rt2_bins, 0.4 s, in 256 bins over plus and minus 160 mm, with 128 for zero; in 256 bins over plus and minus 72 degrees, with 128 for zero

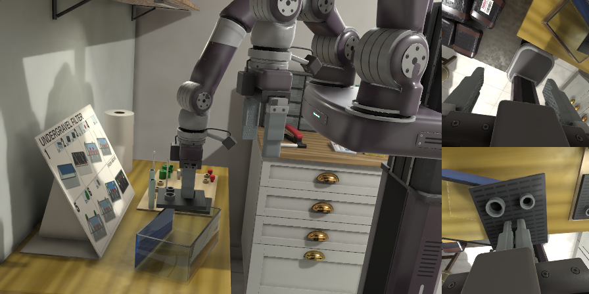R 424 62 132, 0 -1 -100, 7 -100 1, 8. L 302 302 333, -1 0 -100, 25 -97 0, 94. Base. Camera 398 1010 519, -4 -96 -28, -100 2 9

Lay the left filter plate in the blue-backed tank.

0 131 194 127 129 128 96 254 128 128 128 128 128 128 0 128 128 128
